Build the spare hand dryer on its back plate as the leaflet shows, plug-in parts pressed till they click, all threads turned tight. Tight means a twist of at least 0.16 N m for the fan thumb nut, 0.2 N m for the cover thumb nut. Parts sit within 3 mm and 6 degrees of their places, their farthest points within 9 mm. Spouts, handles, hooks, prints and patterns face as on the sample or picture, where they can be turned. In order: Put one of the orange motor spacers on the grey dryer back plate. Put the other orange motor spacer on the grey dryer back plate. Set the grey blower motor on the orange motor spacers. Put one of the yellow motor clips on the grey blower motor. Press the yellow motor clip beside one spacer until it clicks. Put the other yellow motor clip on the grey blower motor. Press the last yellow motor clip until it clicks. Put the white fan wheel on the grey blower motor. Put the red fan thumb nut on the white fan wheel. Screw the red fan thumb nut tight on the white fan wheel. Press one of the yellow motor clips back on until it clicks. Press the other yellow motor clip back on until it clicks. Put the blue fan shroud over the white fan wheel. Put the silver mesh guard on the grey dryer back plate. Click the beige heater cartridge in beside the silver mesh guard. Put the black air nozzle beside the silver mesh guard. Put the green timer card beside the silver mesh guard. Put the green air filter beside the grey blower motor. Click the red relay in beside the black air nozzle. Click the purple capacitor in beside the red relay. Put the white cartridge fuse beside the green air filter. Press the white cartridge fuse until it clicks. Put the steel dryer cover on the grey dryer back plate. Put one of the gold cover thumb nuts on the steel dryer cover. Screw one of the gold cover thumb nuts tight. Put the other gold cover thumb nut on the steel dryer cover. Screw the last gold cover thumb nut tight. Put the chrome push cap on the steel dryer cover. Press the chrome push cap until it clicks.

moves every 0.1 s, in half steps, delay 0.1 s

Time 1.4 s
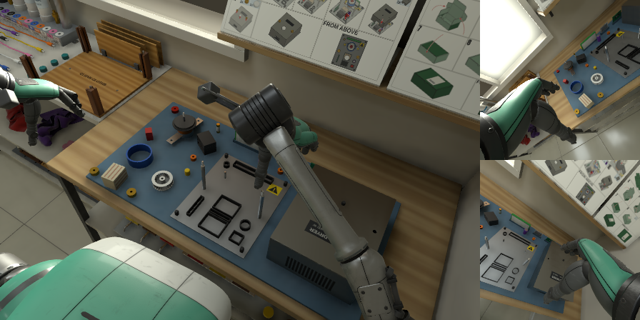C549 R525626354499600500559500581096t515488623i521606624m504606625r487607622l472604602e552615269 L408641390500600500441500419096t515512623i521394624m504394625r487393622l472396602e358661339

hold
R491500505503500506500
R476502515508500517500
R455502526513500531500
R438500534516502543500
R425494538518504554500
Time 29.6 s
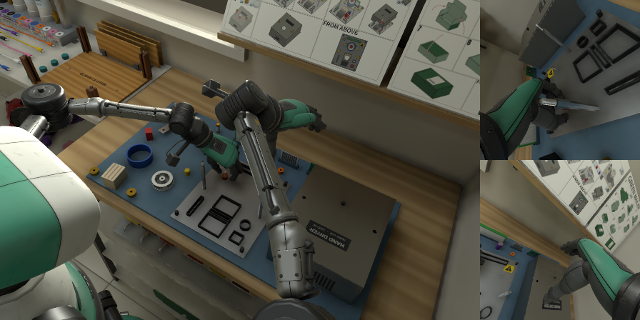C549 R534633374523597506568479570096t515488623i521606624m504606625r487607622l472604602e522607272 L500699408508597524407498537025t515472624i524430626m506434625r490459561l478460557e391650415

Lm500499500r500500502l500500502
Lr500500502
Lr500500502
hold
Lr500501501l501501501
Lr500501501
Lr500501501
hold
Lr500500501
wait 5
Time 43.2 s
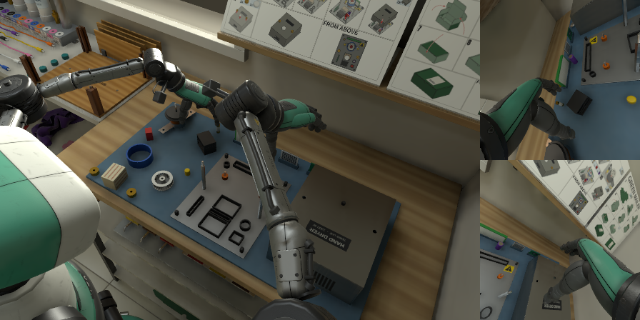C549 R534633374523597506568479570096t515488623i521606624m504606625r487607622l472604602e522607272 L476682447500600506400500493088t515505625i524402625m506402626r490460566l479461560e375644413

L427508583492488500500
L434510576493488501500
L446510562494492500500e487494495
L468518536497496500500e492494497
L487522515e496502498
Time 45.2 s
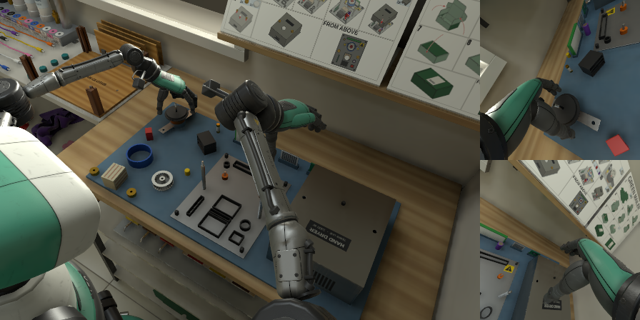C549 R534633375523597506568479570096t515488623i521606624m504606625r487607622l472604602e522607272 L459692464500600500401500484088t515505625i524402625m506402626r490460566l479461560e369645412

L500522500
L500518500
L499510499
hold
hold
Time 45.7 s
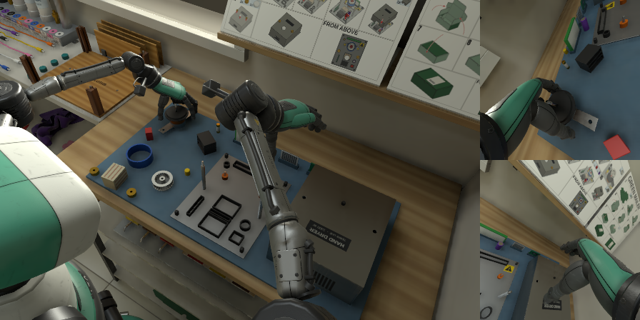C549 R534633375523597506568479570096t515488623i521606624m504606625r487607622l472604602e522607272 L459697464500600500401500485088t515505625i524402625m506402626r490460566l479461560e369646412

Lt500498500i500503500m500502500
Lt500495500i500505500m500504500
Li500505500
Lt500496500i500505500m500504500
Lt500496500i500505500m500504500
Lt500496500i500505500m500504500
Lt500496500i500505500m500505500
Lt500496500i500505500m500505500
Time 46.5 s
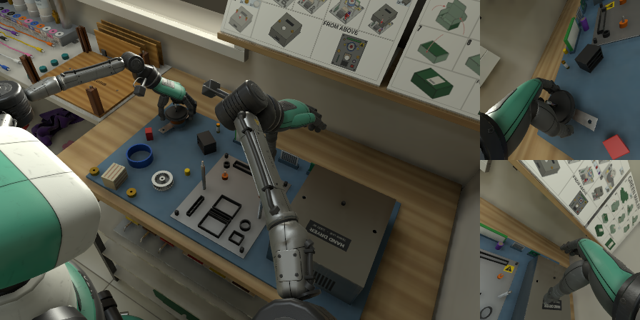C549 R534633375523597506568479570096t515488623i521606624m504606625r487607622l472604602e522607272 L459697464500600500401500485070t515496625i523412625m506410626r490460566l479461560e369646412

Lt500496500i500505500m500505500
Lt500496500i500505500m500505500
Lt499500500i500499500m500505500
Lt500501500i500499500m500505500
Lm500505500
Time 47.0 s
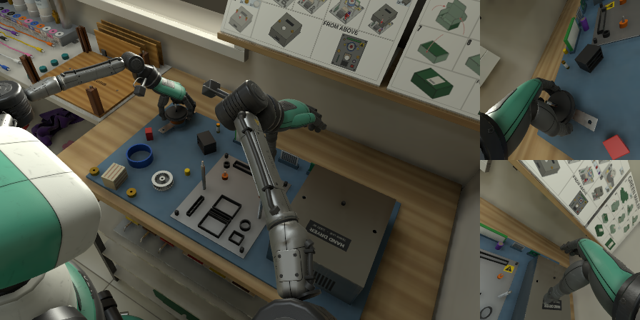C549 R534633375523597506568479570096t515488623i521606624m504606625r487607622l472604602e522607272 L459697464500600500401500485063t515494625i524414625m506417626r490460566l479461560e369646412

Lm500505500
Lm500505500
Lm500506500
Lm500506500
Lt500499500i500501500m500501499
Lt500492500i500504500m500503498r500500499l500500499
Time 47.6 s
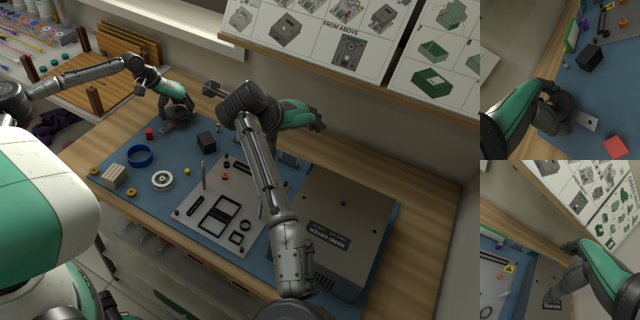C549 R534633375523597506568479570096t515488623i521606624m504606625r487607622l472604602e522607272 L459697464500600500401500485060t515495624i524415625m506424626r490460566l479461560e369646412

Lt500484500i500507500m500505498r500500497l501500497
Lt501481499i499509500m500508498
Lr500500497
Lt500483499i499509500m500510498r500500497l501500497
hold
Lm500510498r500500497
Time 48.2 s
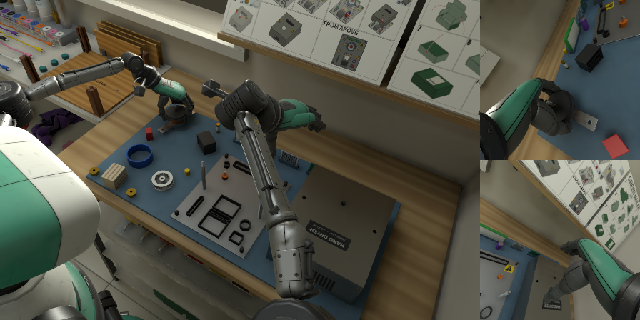C549 R534633375523597506568479570096t515488623i521606624m504606625r487607622l472604602e522607272 L459697464500600500401500485054t516491624i524418625m506425625r491460561l479461555e369646412

L501496501r499500497l500500498
L501488501
L501474499
L509450489500506500500r500499498l500499498
L516434476501514499500
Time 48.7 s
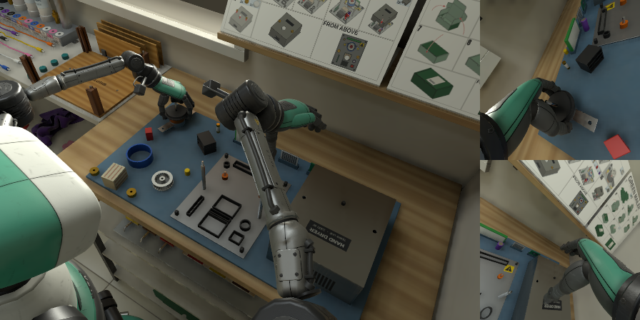C549 R534633375523597506568479570096t515488623i521606624m504606625r487607622l472604602e522607272 L459694464500600500401500485054t515491624i524418625m506425625r490460558l479461553e369646412

L532442458501524499500
L542462446500532500500
L550478439499536501500r500498499l500499499
L550482439500538500500
L550482439500538500500e541494508
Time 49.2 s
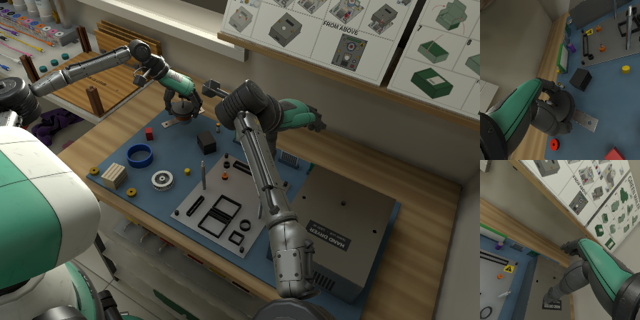C549 R534633375523597506568479570096t515488623i521606624m504606625r487607622l472604602e522607272 L469684452500600500401500510054t515491624i524418625m506425625r490459556l478459551e376645414

L548482438500538500500
L548482438500536500500
L548488438500536500500
L550490439500538500500
L550494439500538500500
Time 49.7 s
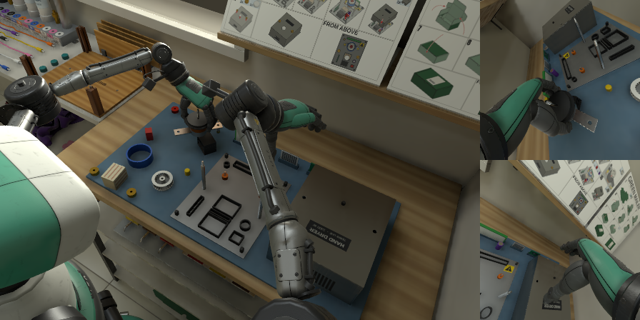C549 R534633375523597506568479570096t515488623i521606624m504606625r487607622l472604602e522607272 L482681437500600500410500543054t515491624i524418625m506425625r490458556l478459551e389645415

L548496438500536500500
L548498438500536500500e558498497
L550500439499538499500e562496493
L550502439499538499500
L550506439500536500500
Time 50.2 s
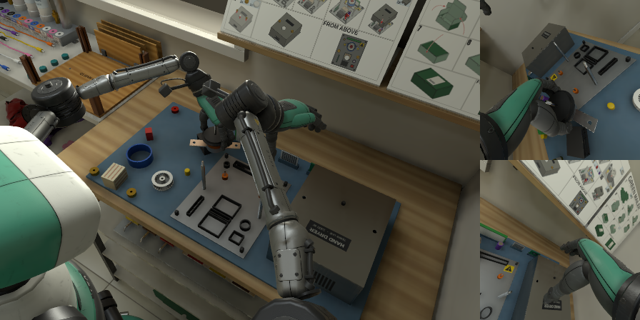C549 R534633375523597506568479570096t515488623i521606624m504606625r487607622l472604602e522607272 L495682421500600500429500571054t515491624i524418625m506425625r490458556l478459551e405645414

L548508438500536500500
L548508438500538500500
L548508438501538499500
L547510442501534499500
L541512450500530500500e564496469
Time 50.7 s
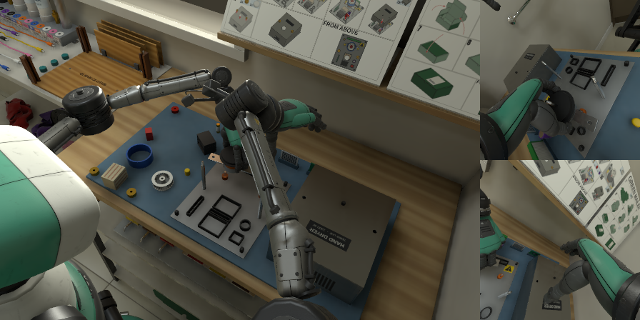C549 R534633375523597506568479570096t515488623i521606624m504606625r487607622l472604602e522607272 L508685405500600500457500590054t515491624i524418625m506425625r490458556l478459551e423647408

L523516469500518500500e537498481
L507518487
L499512499
L497502500500500500500
hold
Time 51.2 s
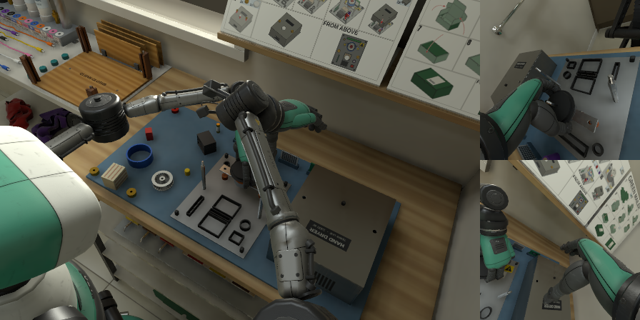C549 R534633375523597506568479570096t515488623i521606624m504606625r487607622l472604602e522607272 L513690399500600500467500594054t515491624i524418625m506425625r490458556l478459551e428648405

hold
hold
hold
hold
hold
hold
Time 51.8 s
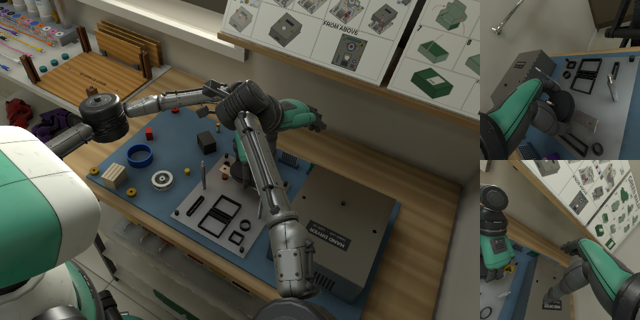C549 R534633375523597506568479570096t515488623i521606624m504606625r487607622l472604602e522607272 L513690399500600500467500594054t515491624i524418625m506425625r490458556l478459551e428648405

L499494499
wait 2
L499496499499500499500
L499498499496500496500
L500500497494500494500
L501500499496500496500
L500502497497500497500
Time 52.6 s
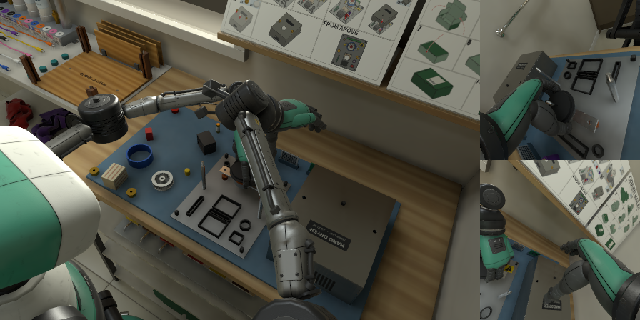C549 R534633375523597506568479570096t515488623i521606624m504606625r487607622l472604602e522607272 L513690399503600497467504594054t515491624i524418625m506425625r490458556l478459551e427649405

L499502499
L499502499
L500500500
L499500499
L499500499
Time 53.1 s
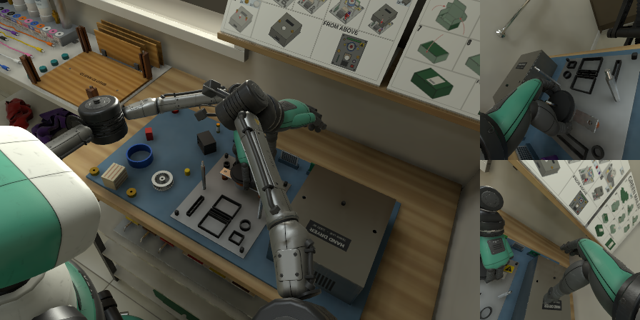C549 R534633375523597506568479570096t515488623i521606624m504606625r487607622l472604602e522607272 L513692399503600497467504594054t515491624i524418625m506425625r490458556l478459551e427650405

hold
hold
hold
L499502499t501483499i499509499m500509498r499499500l500499500
L499510499
L499512499
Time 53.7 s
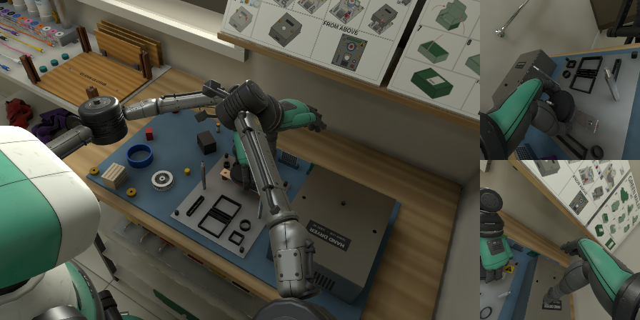C549 R534633375523597506568479570096t515488623i521606624m504606625r487607622l472604602e522607272 L513694399503600497467504594054t515491624i524418625m506425625r490457556l478458551e427651405

L500508500
hold
hold
hold
hold
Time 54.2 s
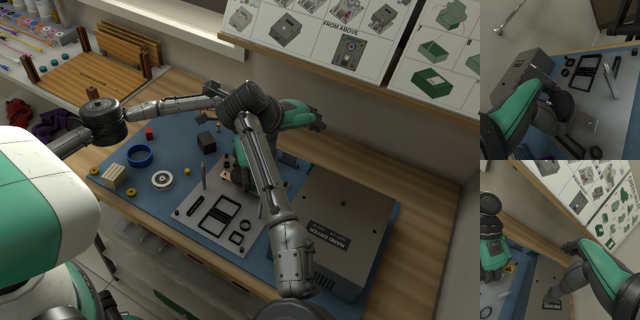C549 R534633375523597506568479570096t515488623i521606624m504606625r487607622l472604602e522607272 L513695399503600497467504594053t515491624i524419625m506425626r490457556l478458551e427651405

L499500499t501488500i499505500m500506499
Lt500497500i500502500m500502500
Lt500501500i500499500m500499500
Lt500501500i500499500m500499500
Lt500501500i500498500m500498500
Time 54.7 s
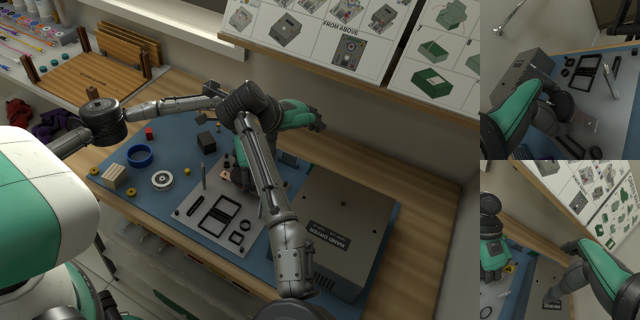C549 R534633374523597506568479570096t515488623i521606624m504606625r487607622l472604602e522607272 L513695399503600497467504594058t515493624i524417625m506424626r490457556l478458551e427651405

Lt500501500i500498500m500498500
Lt500505500i500494500m500491499r500501502l500501501
Lt500512500i500488500m500482499r500503503l500501503
Lt500512500m500483499r500502506l501503504
Lt500506500i500494500m500489500r500500504l501501504
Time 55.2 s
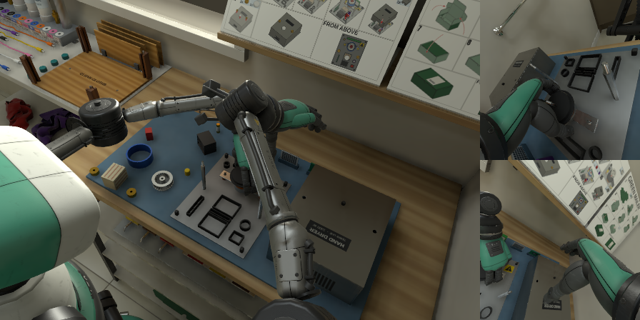C549 R534633375523597506568479570096t515488623i521606624m504606625r487607622l472604602e522607272 L513695399503600497467504594082t515504624i524405625m506408625r490459559l478459553e427652405

Lt500499500r500500503
Lt500496500r500500502l500500502
Lr500500502l500500502
Lr500500502
Lr500500502l501500502
Lr500500502
hold
L500496500r500501501l500500501
L500484500r500501501
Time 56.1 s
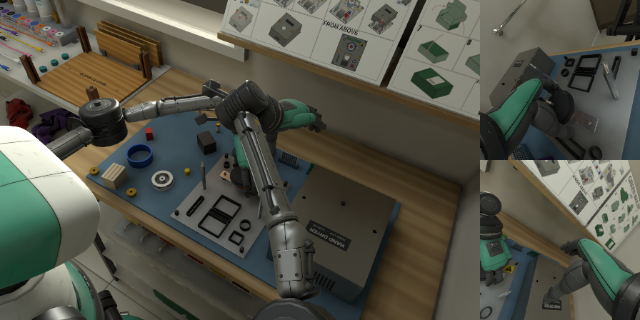C549 R534633375523597506568479570096t515488623i521606624m504606625r487607622l472604602e522607272 L513695399503600497467504594082t515502624i524404625m506404625r490459565l479460558e427652405

L500466500l500501501
L499438499
L496420498500496500500t500496500i500504500m500503500e497462506
L487420501500486500500t500491500i500510500m500509500
L476436506500476503500t500488500i500513500m500512500
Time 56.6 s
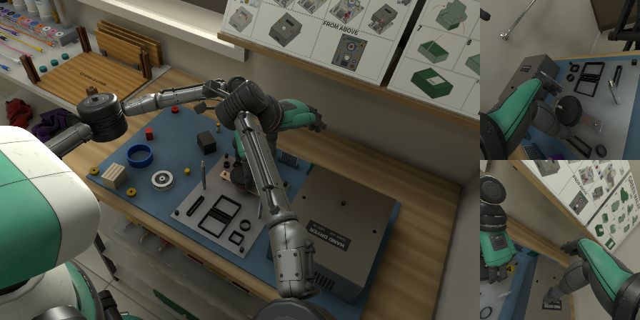C549 R534633375523597506568479570096t515488623i521606624m504606625r487607622l472604602e522607272 L513682399504600497465504594079t515500624i524406625m506405625r490460566l478461560e425645407

L469462510500466503500t500488500i500513500m500512500
L466486510499462501500t500488500i500513500m500512500
L464502509500460500500t500489500i500512500m500512500
L464510509500460500500t500490500i500512500m500512500
L463512510499460501500t500491500i500505500m500507500e427498516
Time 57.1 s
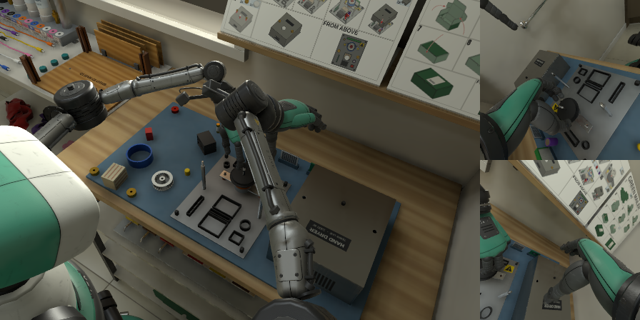C549 R534633375523597506568479570096t515488623i521606624m504606625r487607622l472604602e522607272 L504676402503600498437503578041t515482624i524426625m506425625r490460566l478461560e408645413

L463516510500462503500t500496500i500505500m500505500
L464516509500462503500t500497500i500502500m501503500
L466516510499460501500t499500500i500501500m500501500
L464516512499460501500t500494499i499502500m500503499r500500499l501500499
L463516510501460501500t500498500i500501500m500501500r500499500l501500500
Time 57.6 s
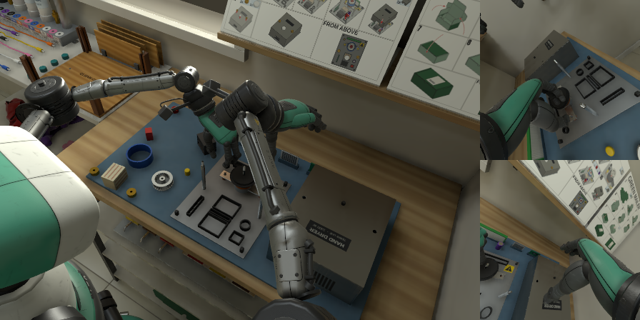C549 R534633374523597506568479570096t515488623i521606624m504606625r487607622l472604602e522607272 L495680404503600499414503551029t515476624i524432625m506432625r490460566l478461560e391645415

L464516509501460501500t500495499i500503499m500503499
L464516509500462503500t500501500i500499500m500500501r500500501
L466516510499462501500
L466516510499460501500
L466516510501460501500
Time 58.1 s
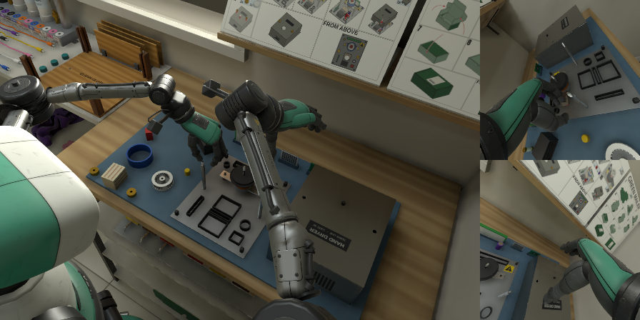C549 R534633374523597506568479570096t515488623i521606624m504606625r487607622l472604602e522607272 L487684407502600499402502521025t515473624i524433625m506433626r490460566l479461560e380644414

L463516510501460501500m500500499
L463516510500460503500
L464518509500460503500
L466520510500462503500
L469522510499464501500
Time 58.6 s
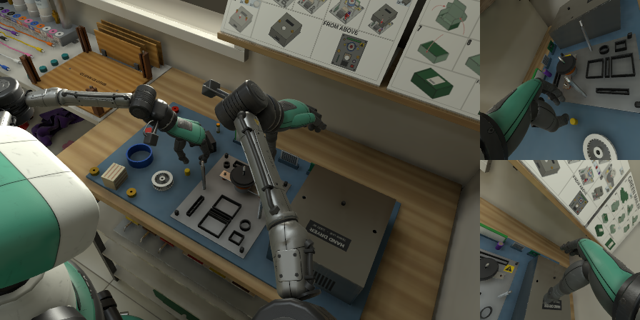C549 R534633374523597506568479570096t515488623i521606624m504606625r487607622l472604602e522607272 L476689410501600500402501481026t515474624i523433625m506433625r490460566l479461560e367644411

L480524505500476500500
L491526503
hold
L500506500
hold
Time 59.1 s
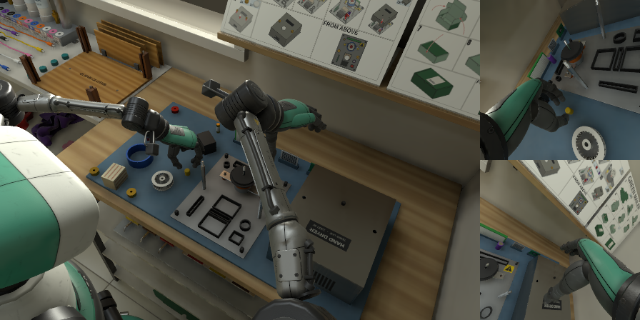C549 R534633375523597506568479570096t515488623i521606624m504606625r487607622l472604602e522607272 L473694411500600500405500468026t515474624i523433625m506433625r490460566l479461560e365645410

hold
L500498500
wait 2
L500500500
L499506499
L497514497
L496520498499500501500
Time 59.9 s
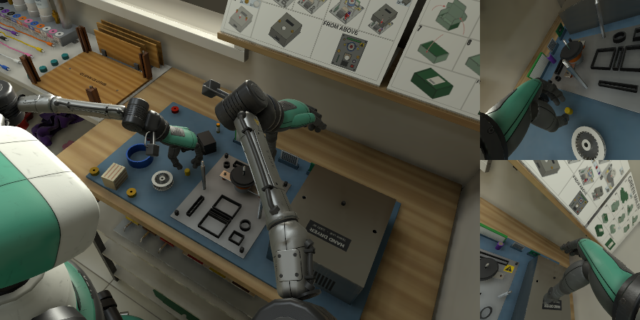C549 R534633374523597506568479570096t515488623i521606624m504606625r487607622l472604602e522607272 L473695411500600500405500468026t515474624i523433625m506433625r490460566l479461560e365645410

L497522500
L500522500
L501518499
L500510500
hold
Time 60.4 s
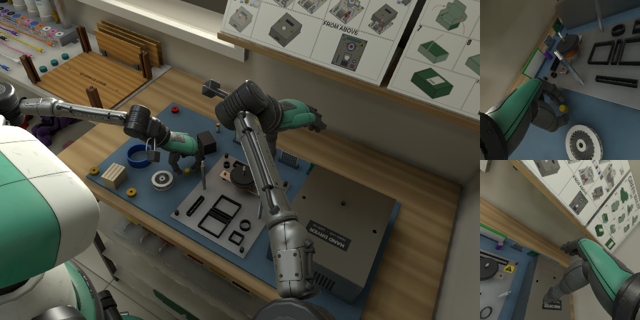C549 R534633375523597506568479570096t515488623i521606624m504606625r487607622l472604602e522607272 L472700411500600500405500468026t515474624i523433625m506433625r490460566l479461560e365646410

hold
Lt500498500i500502500m500502500
Lt500496500i500504500m500504500
Li500504500
Lt500497500i500505500m500504500
Lt500497500i500505500m500504500
Lt500497500i500505500m500504500
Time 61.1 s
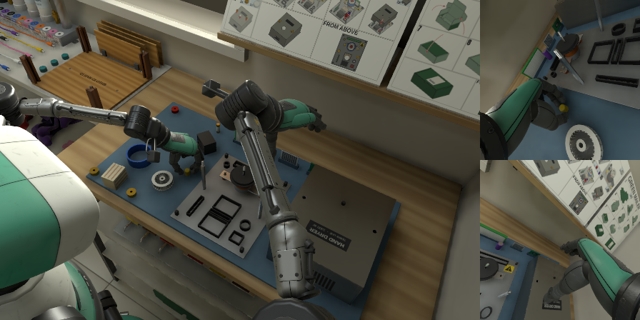C549 R534633375523597506568479570096t515488623i521606624m504606625r487607622l472604602e522607272 L472700411500600500405500468017t515470624i523438625m506438625r490460566l479461560e365646410

Lt500497500i500505500m500504500
Lt500497500i500505500m500504500
Lt500501500i500501500m500504500
Lm500504500
Li500499499m500505500
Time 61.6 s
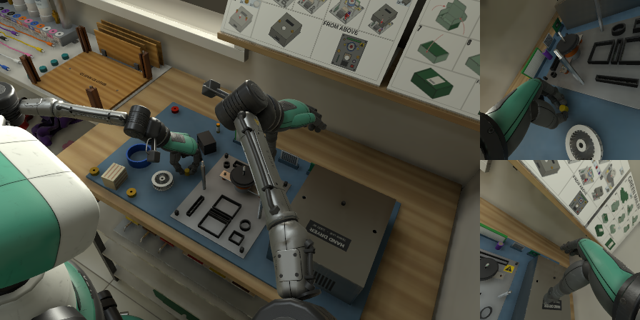C549 R534633374523597506568479570096t515488623i521606624m504606625r487607622l472604602e522607272 L472700411500600500405500468011t515469624i524442626m506443625r490460566l479461560e365646410

Lt500497500i500503500m500500499
Lt500492498i499505499m500501499r500500498l500499499
Li499504499m500500499r500500497l500500497
hold
Li499504499m500502499r500500497l500500497
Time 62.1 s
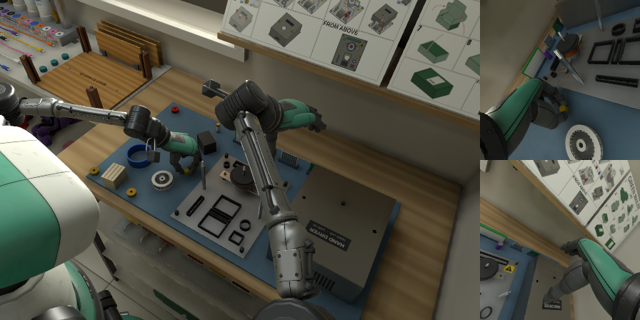C549 R534633374523597506568479570096t515488623i521606624m504606625r487607622l472604602e522607272 L472700411500600500405500468009t515467624i524443626m506444625r490460564l479461558e365646410

Lt501493498i499505498m500503498r500500497
Ll501499498
Lt501492498r500500497l501499498
Lm500503499l501499498
Lr500499497l500500498
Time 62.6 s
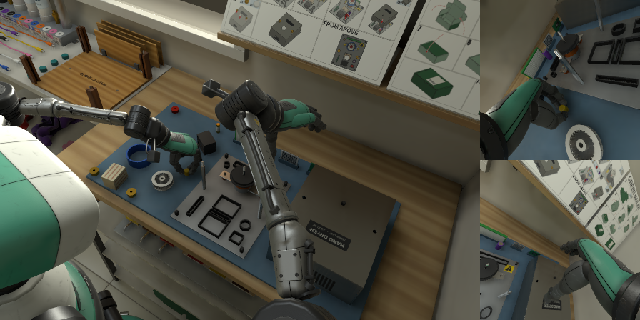C549 R534633375523597506568479570096t515488623i521606624m504606625r487607622l472604602e522607272 L472700411500600500405500468008t515467624i523443625m506444624r490460560l479460554e365646410

L499492499t501491498i499505499r500499497l500500498
L499482499
L511466497500494500500r500499498l500499498
L534454495500488500500i499507498m500504499e541488514
L561446492500480500500r500499499
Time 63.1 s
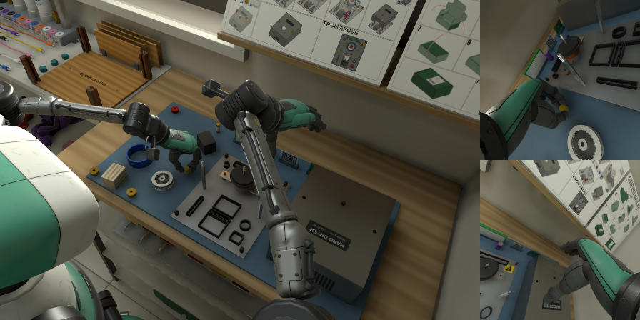C549 R534633375523597506568479570096t515488623i521606624m504606625r487607622l472604602e522607272 L473697411500600500406500467008t515467624i524443626m506444625r490459557l479460552e365646410

L581446489501472501500t501491497m499504498r499499499l500499500
L589452487501466501500t501490497r499498499
L592456487501466499500m499504498
L577478488501472499500t502489497
L550518491501482499500i499507497
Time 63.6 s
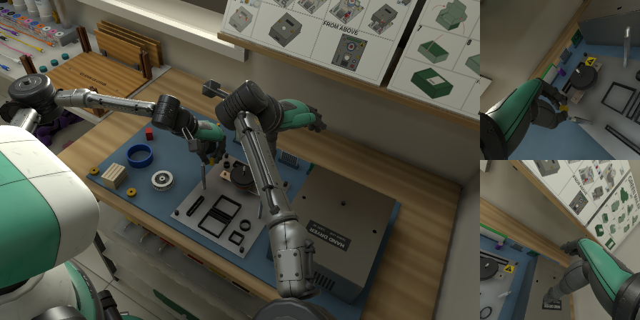C549 R534633375523597506568479570096t515488623i521606624m504606625r487607622l472604602e522607272 L495683408500600500418500443007t515467624i524443626m506445625r490457556l478458551e395643415

L524542496501490499500
L507540499e506508500
L500526500500500500500
hold
hold
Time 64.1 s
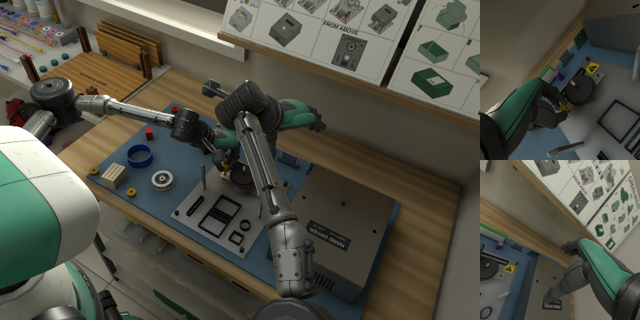C549 R534633375523597506568479570096t515488623i521606624m504606625r487607622l472604602e522607272 L500691407500600500422500437007t515466624i525443625m505445625r490457556l478458551e398645415

hold
hold
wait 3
L497500500499500496500
L497502500496500493500
L497504500496500493500
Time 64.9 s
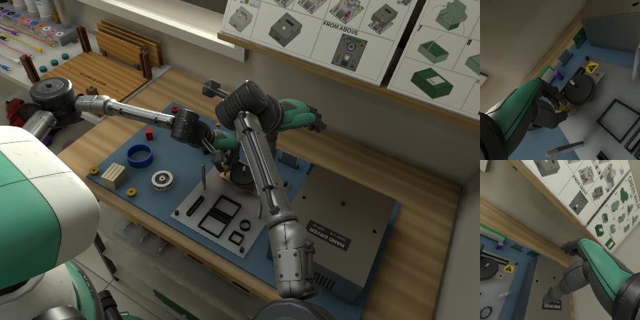C549 R534633374523597506568479570096t515488623i521606624m504606625r487607622l472604602e522607272 L500691407502600499422501438007t515466624i525443625m505445625r490457556l478458551e397646415

L497504500497500491500
L496504501
L497506503
L500506503
L500506503
